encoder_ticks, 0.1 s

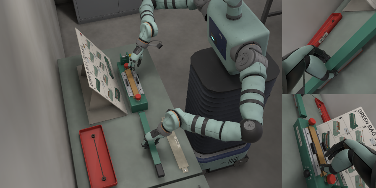R joints 69 53 -56 120 74 -88 72, 494 -87 125, 6 -6 -100, 85 53 2, 22, tips 13 22 104, 18 57 105, 4 57 105. L joints 47 75 -52 109 63 -62 71, 533 319 37, 1 0 -100, -100 3 -1, 23, tips 13 -22 104, 17 -57 105, 4 -58 105. Torso joints 215. Base. Camera 744 1012 1245, -16 -63 -76, -96 27 -3
2828,2655,1410,3419,2894,1051,2868,22,13,22,104,18,57,105,4,57,105,2587,2905,1459,3284,2763,1344,2859,23,13,-22,104,17,-57,105,4,-58,105,215,0,0,2048

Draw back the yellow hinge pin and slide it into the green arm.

2783,2748,1455,3441,2937,1196,2566,22,13,22,104,18,56,105,4,57,105,2594,2912,1462,3291,2775,1335,2861,8,16,-49,94,17,-38,99,4,-49,102,215,0,0,2048
